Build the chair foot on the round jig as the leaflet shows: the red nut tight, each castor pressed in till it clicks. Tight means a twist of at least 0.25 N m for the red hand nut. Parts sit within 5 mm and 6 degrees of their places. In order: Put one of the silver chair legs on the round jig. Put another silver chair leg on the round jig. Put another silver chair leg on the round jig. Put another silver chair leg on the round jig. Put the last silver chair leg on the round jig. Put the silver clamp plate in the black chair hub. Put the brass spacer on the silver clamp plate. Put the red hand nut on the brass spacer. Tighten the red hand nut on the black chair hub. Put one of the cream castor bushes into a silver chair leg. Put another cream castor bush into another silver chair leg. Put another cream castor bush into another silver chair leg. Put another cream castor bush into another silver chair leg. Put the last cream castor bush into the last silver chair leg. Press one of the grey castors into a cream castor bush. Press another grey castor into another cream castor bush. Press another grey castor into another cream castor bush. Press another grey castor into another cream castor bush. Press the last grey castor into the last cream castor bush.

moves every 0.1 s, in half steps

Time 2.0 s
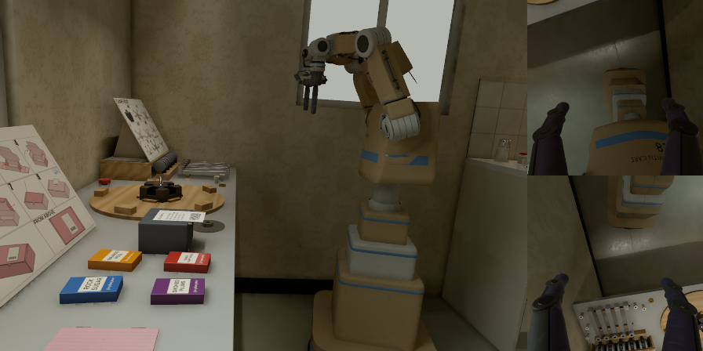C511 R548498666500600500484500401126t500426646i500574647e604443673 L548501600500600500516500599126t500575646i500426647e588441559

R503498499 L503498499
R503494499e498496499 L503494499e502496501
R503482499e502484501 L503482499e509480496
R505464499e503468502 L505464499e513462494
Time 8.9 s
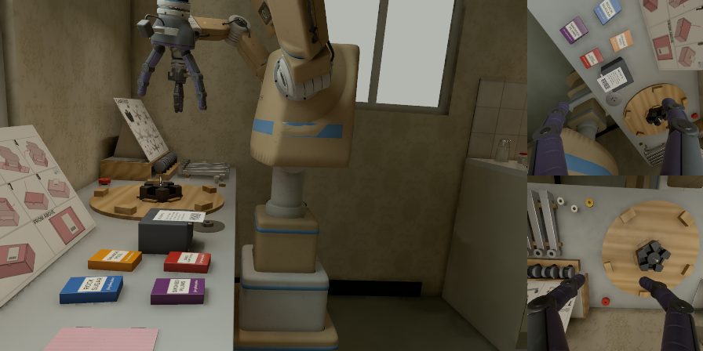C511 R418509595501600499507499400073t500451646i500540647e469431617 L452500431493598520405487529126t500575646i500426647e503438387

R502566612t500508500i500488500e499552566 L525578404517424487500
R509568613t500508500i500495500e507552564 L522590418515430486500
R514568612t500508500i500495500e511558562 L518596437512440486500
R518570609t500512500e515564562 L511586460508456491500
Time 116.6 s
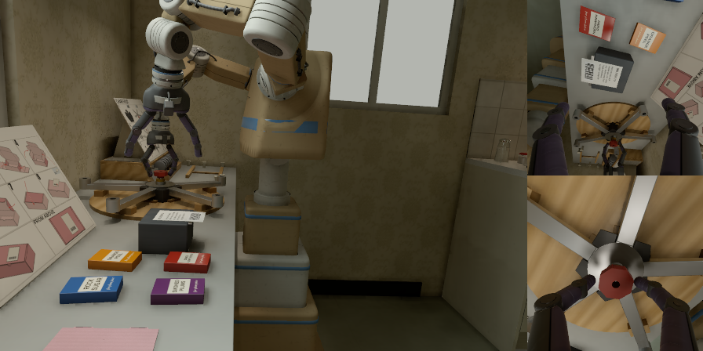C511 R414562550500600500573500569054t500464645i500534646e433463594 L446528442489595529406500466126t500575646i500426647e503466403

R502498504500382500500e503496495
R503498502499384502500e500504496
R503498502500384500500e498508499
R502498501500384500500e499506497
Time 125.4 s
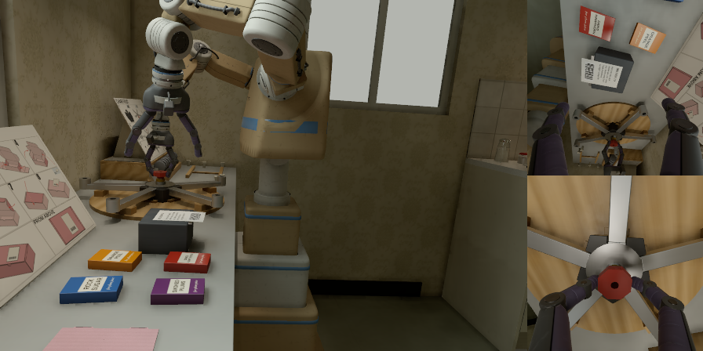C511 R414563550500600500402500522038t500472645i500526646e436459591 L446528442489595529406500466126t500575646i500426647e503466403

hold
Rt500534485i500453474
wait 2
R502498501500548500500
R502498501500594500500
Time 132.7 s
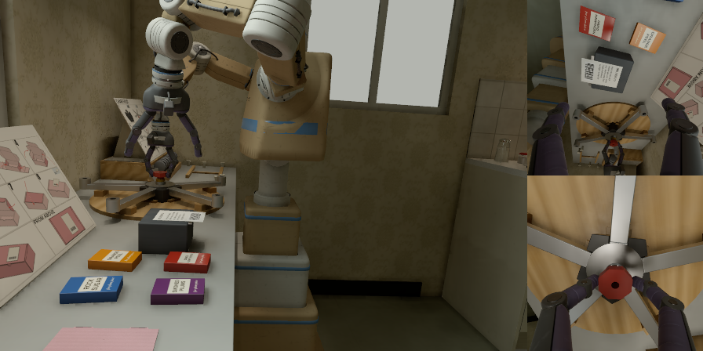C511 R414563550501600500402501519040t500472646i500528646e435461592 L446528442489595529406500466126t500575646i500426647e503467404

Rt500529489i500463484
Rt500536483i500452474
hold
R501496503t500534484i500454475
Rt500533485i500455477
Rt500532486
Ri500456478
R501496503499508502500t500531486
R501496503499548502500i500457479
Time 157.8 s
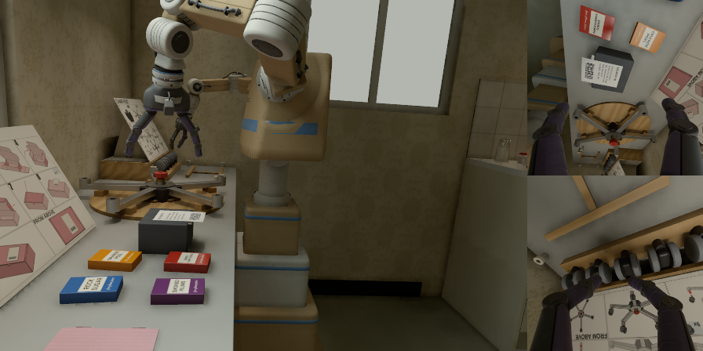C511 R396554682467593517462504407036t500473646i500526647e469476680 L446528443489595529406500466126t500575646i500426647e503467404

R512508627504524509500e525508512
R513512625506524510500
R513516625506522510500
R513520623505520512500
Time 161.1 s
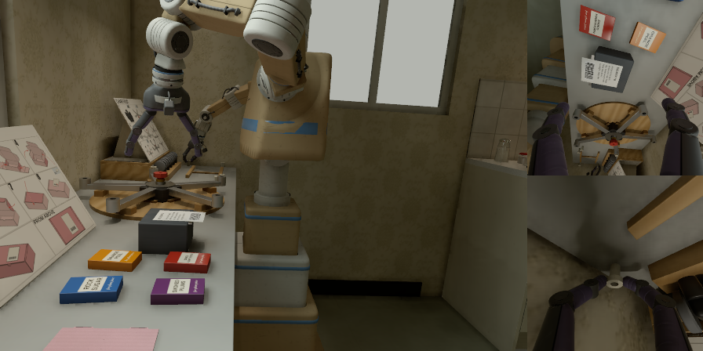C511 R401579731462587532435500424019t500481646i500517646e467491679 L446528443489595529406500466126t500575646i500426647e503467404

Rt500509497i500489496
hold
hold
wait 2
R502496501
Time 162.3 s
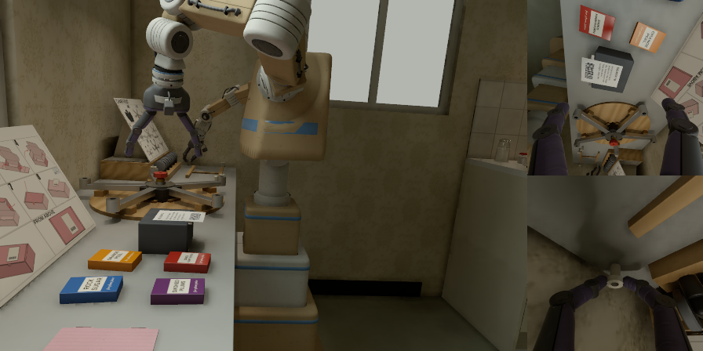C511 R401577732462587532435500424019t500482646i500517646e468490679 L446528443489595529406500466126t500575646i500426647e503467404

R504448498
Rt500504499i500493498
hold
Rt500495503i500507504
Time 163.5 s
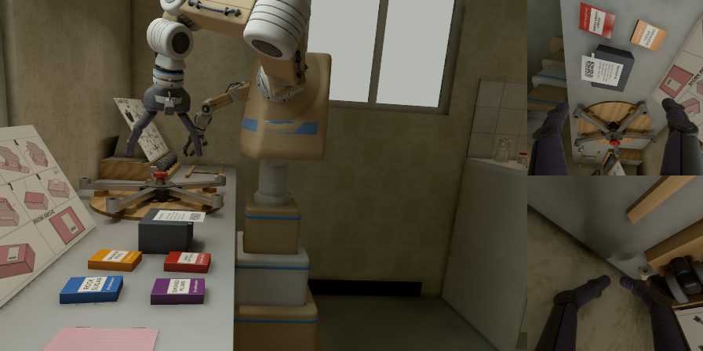C511 R401571732462587532435500424012t500486646i500514647e471486682 L446528444489595529406500466126t500575646i500426647e503467405

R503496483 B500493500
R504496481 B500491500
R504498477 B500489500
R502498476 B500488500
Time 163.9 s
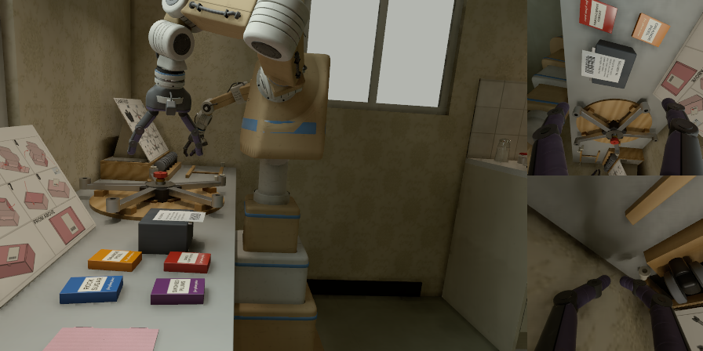C511 R401571731462587532435500424012t500486646i500514647e473485687 L446528448489595529406500466126t500575646i500426647e503467409

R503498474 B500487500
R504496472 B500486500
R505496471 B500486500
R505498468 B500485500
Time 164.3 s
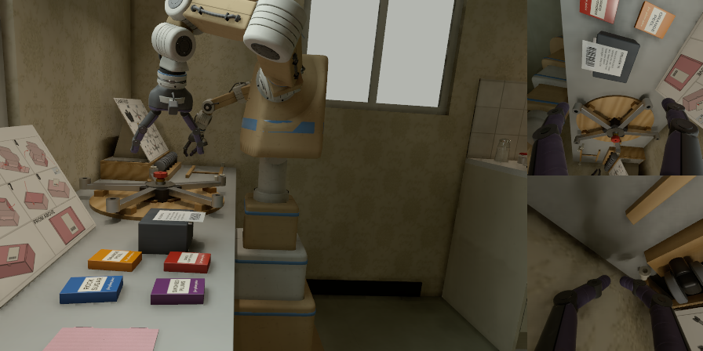C511 R401571731462587532435500424012t500486646i500514647e475485694 L446528454489595529406500466126t500575646i500426647e503467414

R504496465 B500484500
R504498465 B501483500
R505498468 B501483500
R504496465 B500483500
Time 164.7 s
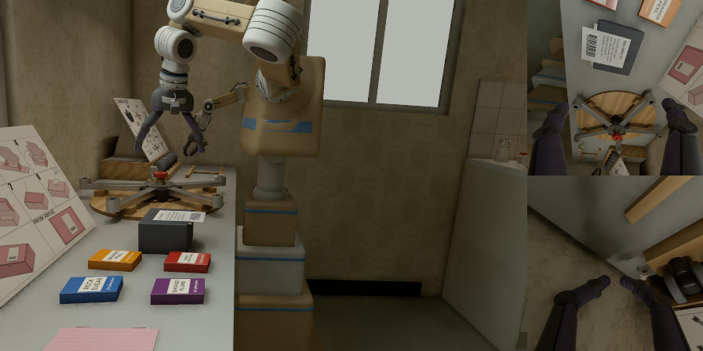C511 R401571731462587532435500424012t500486646i500514647e476484701 L445528461489595529406500466126t500575646i500426647e502467421

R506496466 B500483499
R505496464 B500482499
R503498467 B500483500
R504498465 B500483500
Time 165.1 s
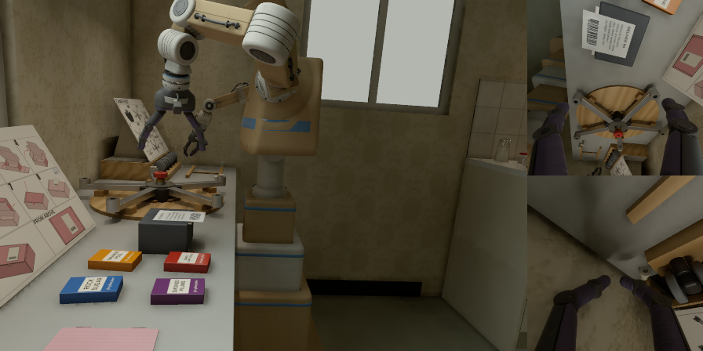C511 R401571732462587532435500424012t500486646i500514647e477484709 L444528469489595529406500466126t500575646i500426647e501467429

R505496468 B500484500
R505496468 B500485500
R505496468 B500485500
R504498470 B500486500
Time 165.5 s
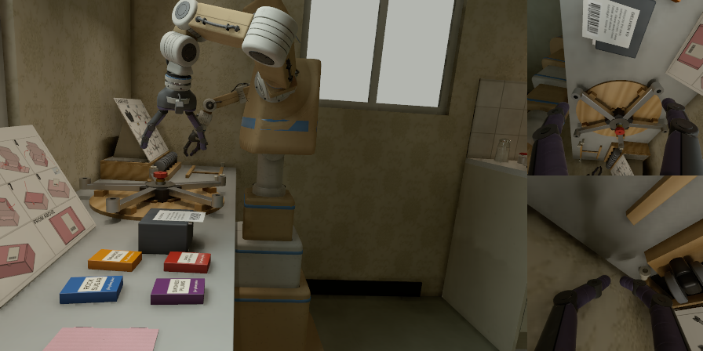C511 R402570731462587532435500424012t500486646i500514647e476484716 L444528475489595529406500466126t500575646i500426647e501467435

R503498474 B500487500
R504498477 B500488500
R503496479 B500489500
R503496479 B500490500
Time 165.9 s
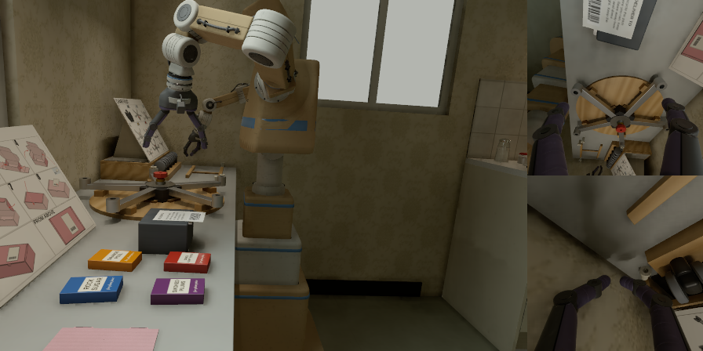C511 R401571732462587532435500424012t500486646i500514647e475484721 L444528480489595529406500466126t500575646i500426647e500467440

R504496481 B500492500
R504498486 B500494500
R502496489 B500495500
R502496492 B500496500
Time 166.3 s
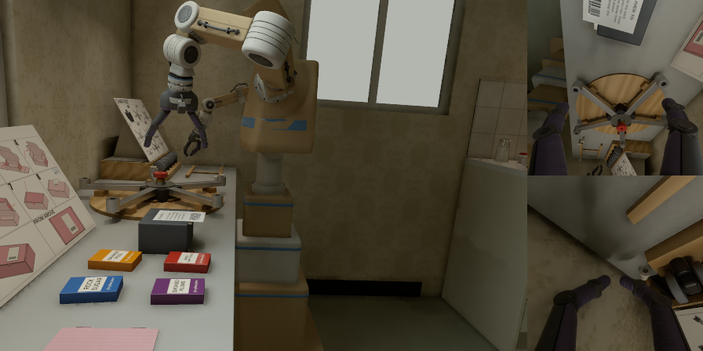C511 R401571732462587532435500424012t500486646i500514647e475484723 L443528482489595529406500466126t500575646i500426647e500467443

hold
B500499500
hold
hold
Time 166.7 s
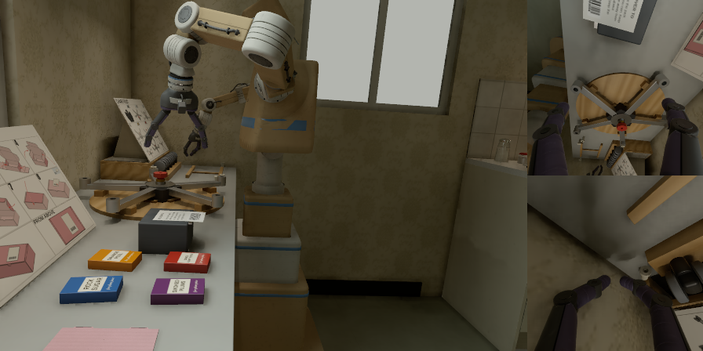C511 R401571732462587532435500424012t500486646i500514647e475484724 L443528483489595529406500466126t500575646i500426647e500467444

R492498498489524503500t500497500i500502500
R481498496478550506500
R476498493474560506500i500502500
R476498493474562506500
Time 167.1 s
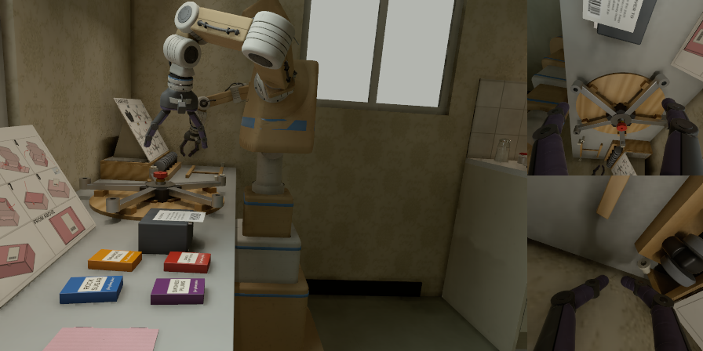C511 R398571731470590530414488451017t500483646i500516647e468484721 L443528483489595529406500466126t500575646i500426647e500467444

R475498495474562506500
R477498496474562506500
R478500494474562506500
R478500494474562506500
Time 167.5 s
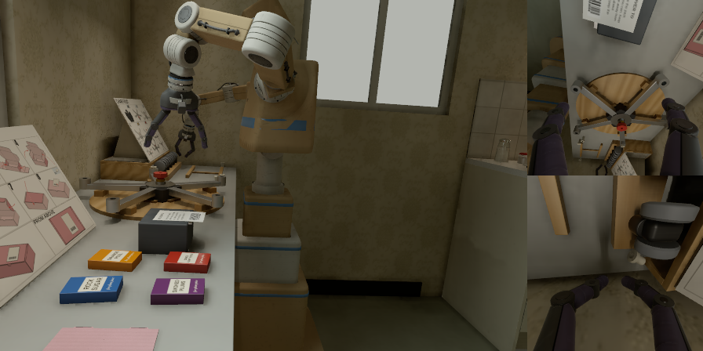C511 R393572730479595524402479497017t500483646i500516647e459485716 L443528483489595529406500466126t500575646i500426647e500467444

R477500496473562507500
R477498496473562507500
R477498496474562506500
R478498494474560506500
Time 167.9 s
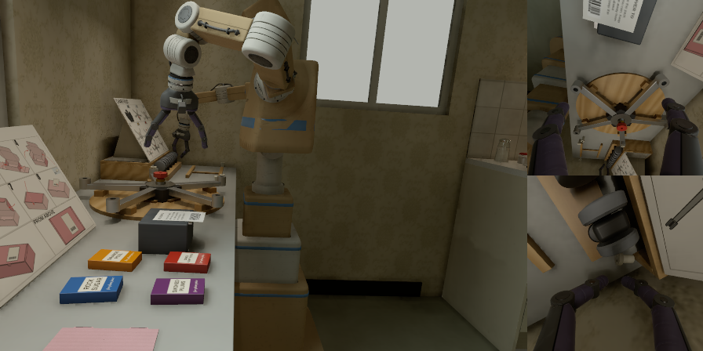C511 R387572729483598513413479545017t500483646i500516647e450487710 L443528483489595529406500466126t500575646i500426647e500467444

R482498495477554508500
R488498497483544506500
R494498499489526503500
hold
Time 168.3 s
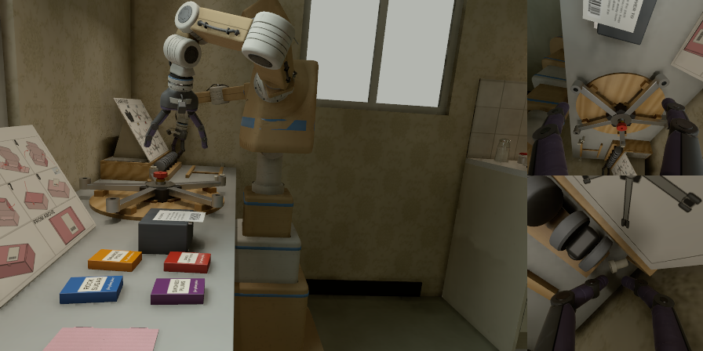C511 R385572728483598506429484568017t500483646i500516647e444489703 L443528483489595529406500466126t500575646i500426647e500467444

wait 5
R504498498
hold
hold
hold
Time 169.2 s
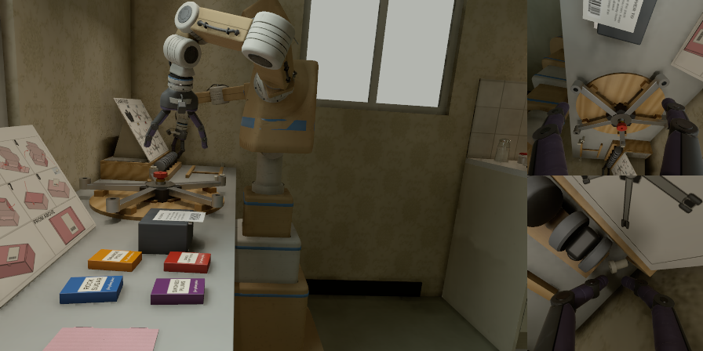C511 R384572728483598506428483568017t500483646i500516647e444489703 L443528483489595529406500466126t500575646i500426647e500467444

R503508499
R502520501
R500528500e483516477
R499526502
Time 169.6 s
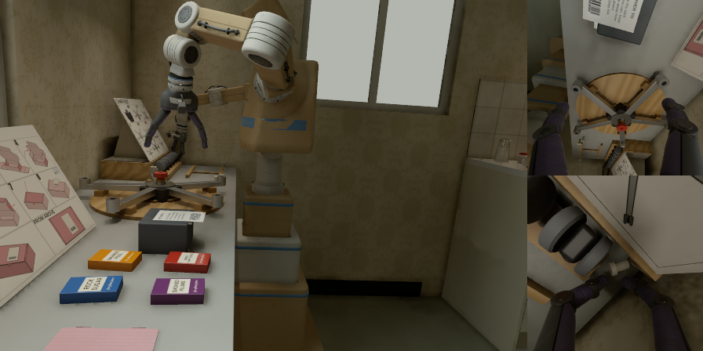C511 R384577728483598506428483568017t500483646i500516647e442491700 L443528483489595529406500466126t500575646i500426647e500467444

R499524502
R500522500
R500512500
hold
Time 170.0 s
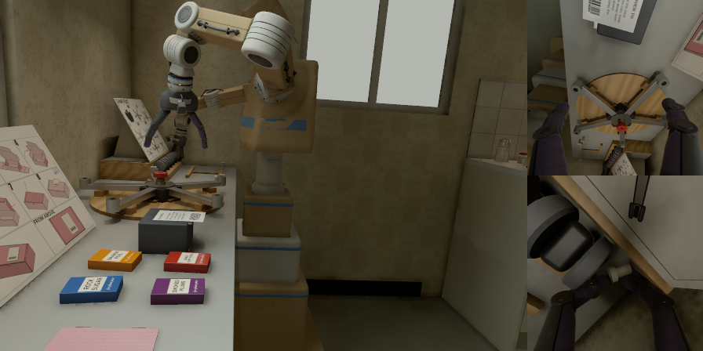C511 R383581728483598506428484568017t500483646i500516647e439495695 L443528483489595529406500466126t500575646i500426647e500467444

hold
R504496498t500504500i500494500
hold
Rt500504500i500494500
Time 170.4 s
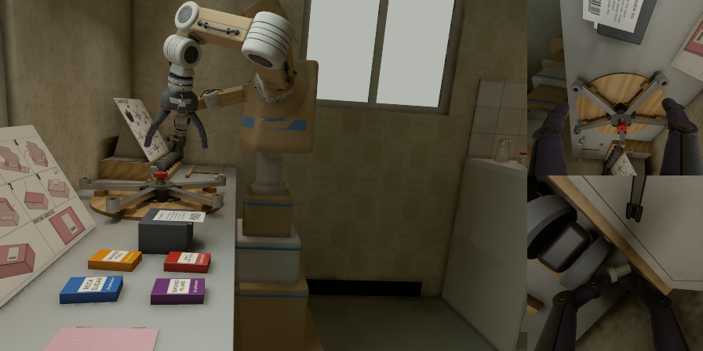C511 R383581729483598506428483568011t500486646i500513647e438496694 L443528483489595529406500466126t500575646i500426647e500467444

Rt500504500i500494499
Rt500504500i500494499
Rt500501500i500498499
Rt500503498i500494497
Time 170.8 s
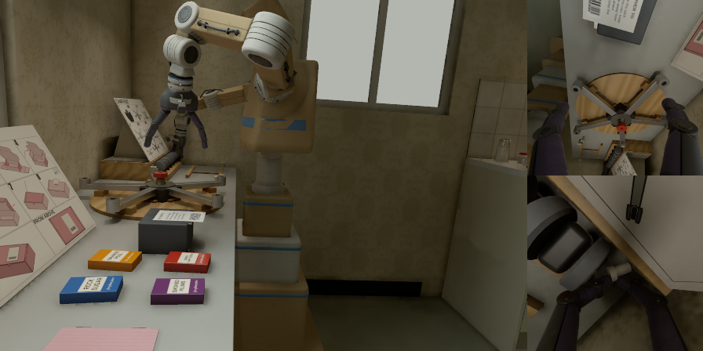C511 R383581729483598506428483568005t500488646i500509647e438496694 L443528483489595529406500466126t500575646i500426647e500467444

Rt500505497i500491496
hold
Rt500506498
hold
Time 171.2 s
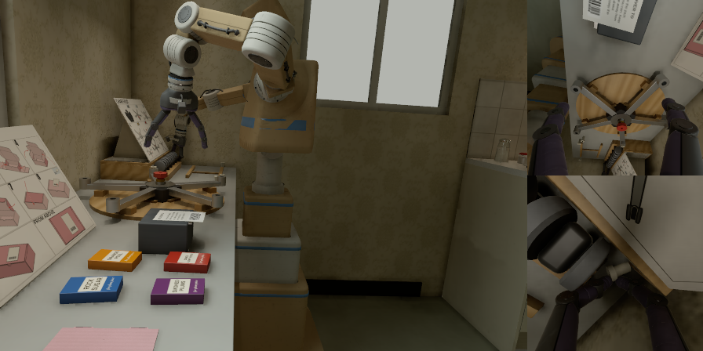C511 R383581729483598506428483568003t500488645i500508646e438496694 L443528483489595529406500466126t500575646i500426647e500467444

Ri500492497
hold
hold
Ri500491497
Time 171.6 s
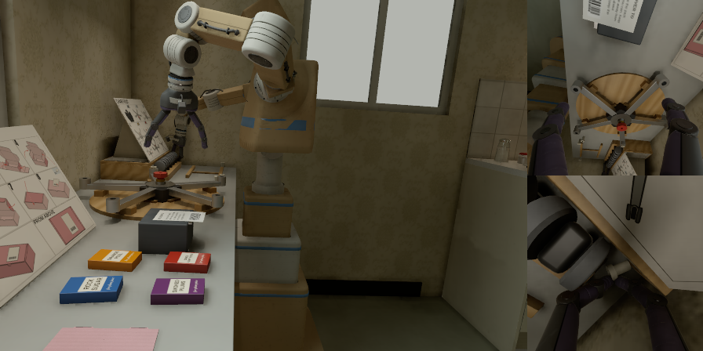C511 R383581729483598506428483568000t500490645i500505645e438496694 L443528483489595529406500466126t500575646i500426647e500467444

Ri500496499
R506498497t500501500i500499500
hold
Rt500502500
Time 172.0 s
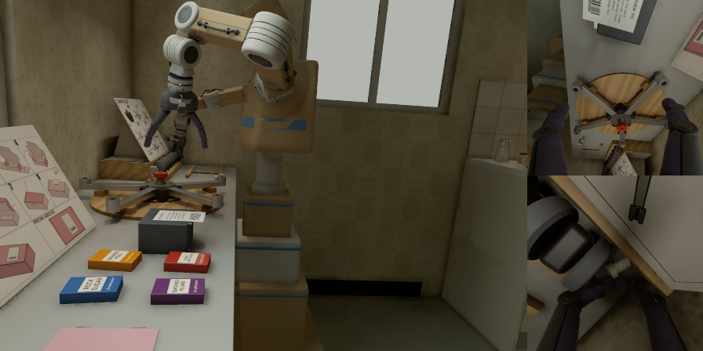C511 R383581728483598506428483568000t500490645i500505646e439495695 L443528483489595529406500466126t500575646i500426647e500467444

hold
Ri500498499
Rt500501500i500499500
Rt500499500i500499500
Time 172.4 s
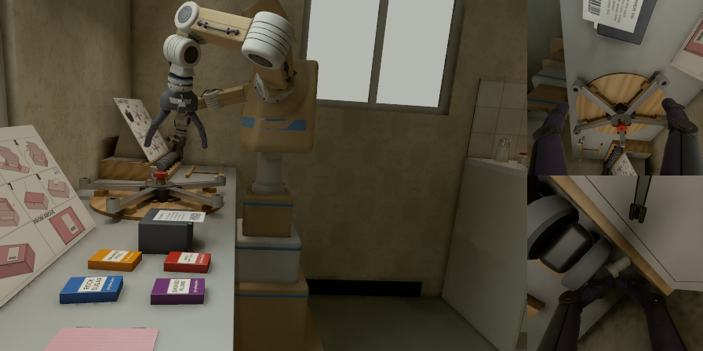C511 R383581728483598506428483568000t500491645i500505646e439495695 L443528483489595529406500466126t500575646i500426647e500467444

Rt500492500i500510500e495504493
Rt500493500i500510500
hold
Ri500505501
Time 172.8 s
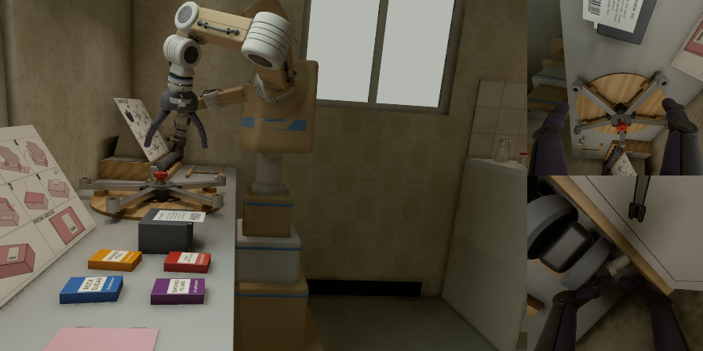C511 R383581728483598506428483568013t500485646i500514646e438496694 L443528483489595529406500466126t500575646i500426647e500467444

hold
Rt500499500
R508498493
R511490493499496502500e526492536
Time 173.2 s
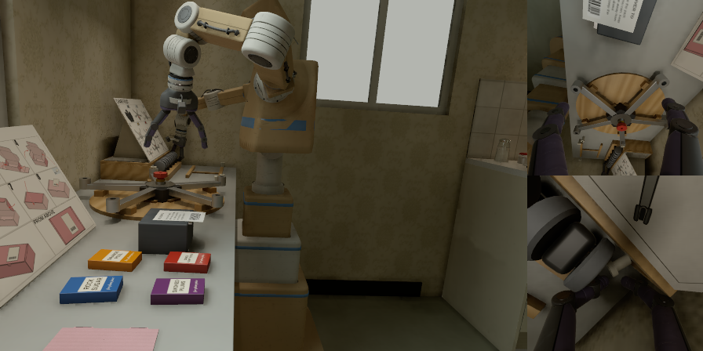C511 R384582728483598506428483568015t500484645i500516647e439496695 L443528483489595529406500466126t500575646i500426647e500467444

R509480496501488510500e554502570
R506478497504478516500t500499501
R506480501508472523500
R505488496506468526500
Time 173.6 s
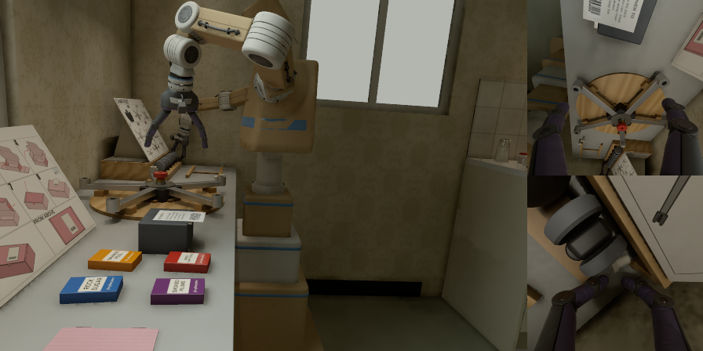C511 R384578728470595507421472554016t500483646i500516647e454496711 L444528483489595529406500466126t500575646i500426647e500467444

R504492493506466526500
R505494491504466525500
R507496492504464525500
R507496492504466525500
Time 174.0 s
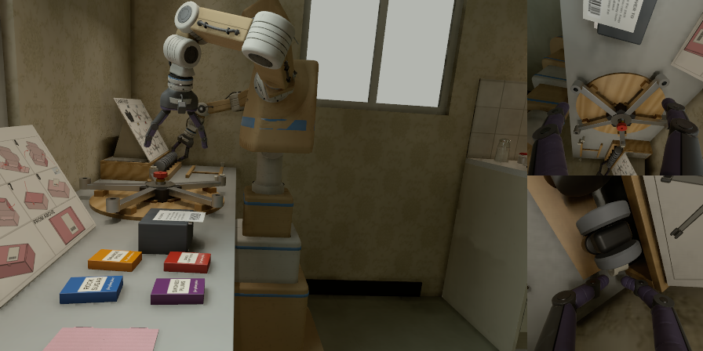C511 R385577726453588501416455532016t500483646i500516647e468496720 L443528483489595529406500466126t500575646i500426647e500467444

R506496494503472523500
R505496496502484513500
R502498497500494504500
hold
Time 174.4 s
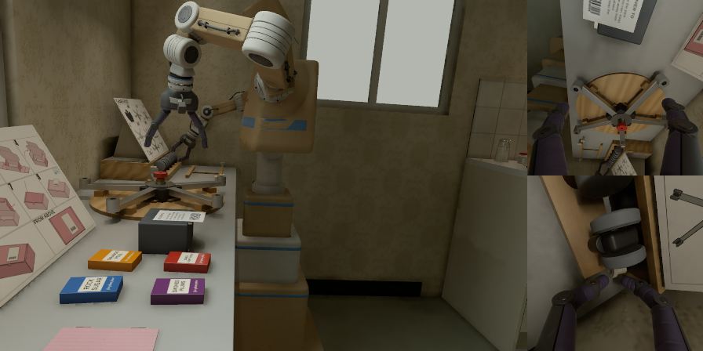C511 R385577726447584497417449523016t500483646i500516647e473495722 L443528483489595529406500466126t500575646i500426647e500467444

hold
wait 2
R502496501
hold
R500496500
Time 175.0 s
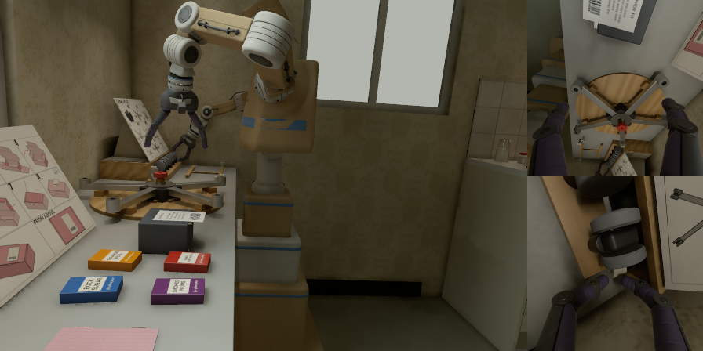C511 R385577726447584497417449523016t500483646i500516647e473495722 L443528483489595529406500466126t500575646i500426647e500467444

hold
hold
R501502498506492501500
R501506498510484503500
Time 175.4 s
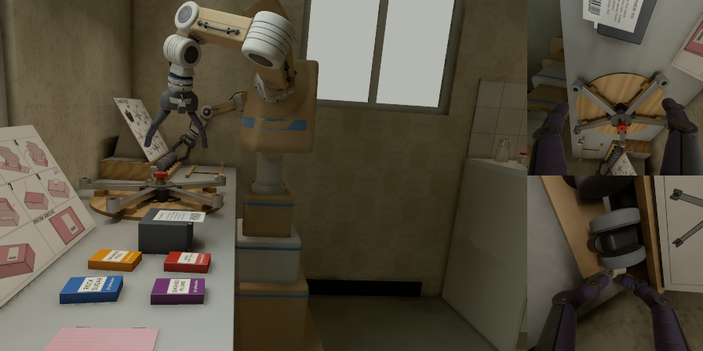C511 R384577726446584497417448521016t500483646i500516647e473496722 L443528483489595529406500466126t500575646i500426647e500467444

R499508497512480503500
R498508499511482502500
R497508498506490501500
R495508497
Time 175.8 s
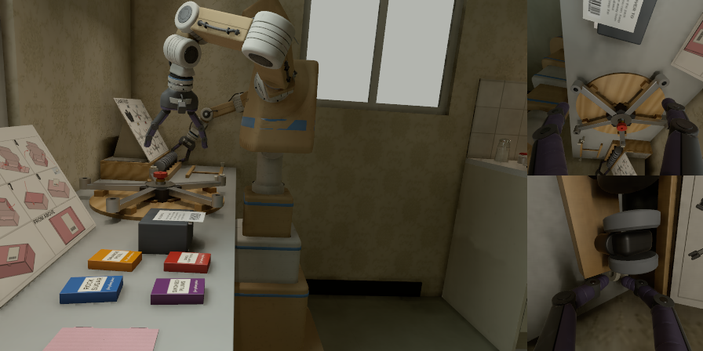C511 R384580725446584497416446507016t500483646i500516647e472497721 L443528483489595529406500466126t500575646i500426647e500467444

R494510499
R494508499
R498504499
hold
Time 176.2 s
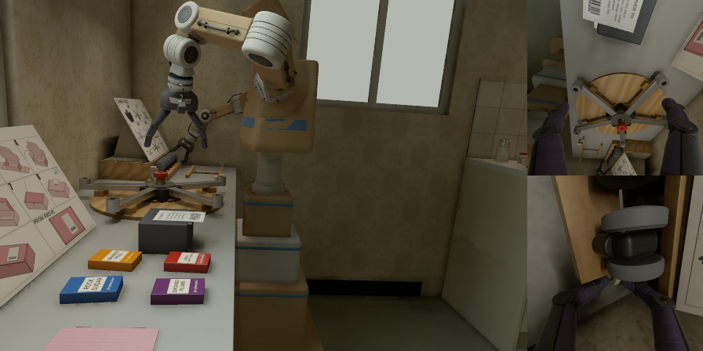C511 R382582725446584497416446507016t500484646i500516647e470498720 L443528483489595529406500466126t500575646i500426647e500467444

R507498500
R512498500
R516498500t500499500
R516498500
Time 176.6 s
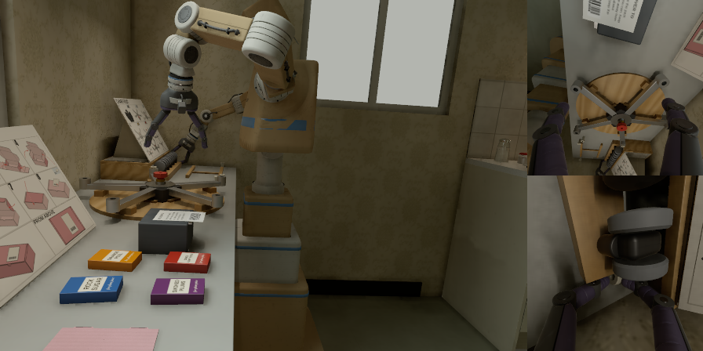C511 R384582725446584497416446507016t500484646i500516647e472498721 L443528483489595529406500466126t500575646i500426647e500467444

R516496500
R515496502
R513498501
R513498501
